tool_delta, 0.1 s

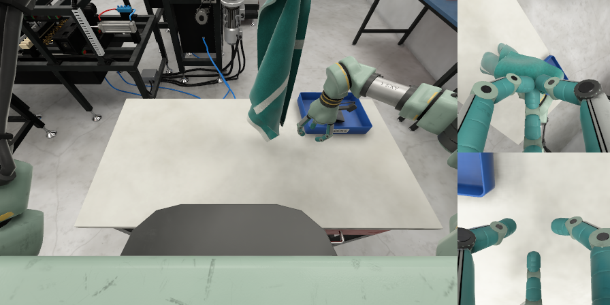R 299 561 443, 0 100 0, -41 0 -91, 46, tips 0 -31 146, 27 16 146, -26 15 146. L 108 100 437, 0 88 48, 8 -48 88, 1, tips 0 11 144, 7 -4 143, -5 -5 142. Base. Head 0 57. Camera 1505, 0 84 54, 100 0 0

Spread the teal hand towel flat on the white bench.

R500500500500500500499t500501500i500500500m500500500 L500500500500500500515t500480488i477514481m522515481 B500500500
